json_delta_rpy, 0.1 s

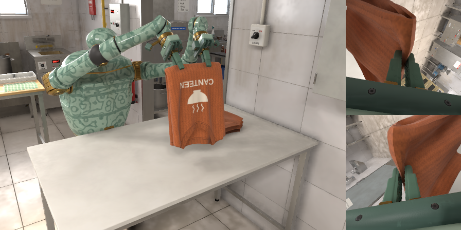R 670 59 424, 71 -8 -70, -67 22 -71, 7. L 705 180 426, 63 -33 -70, 68 -21 71, 8. Base. Camera 1490 -704 652, -70 62 -36, 66 75 2

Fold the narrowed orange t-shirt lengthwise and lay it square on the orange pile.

{"right": {"grip": 0.06}, "base": {"forward": 0.2, "left": 25.5, "turn_left": 1.2}}
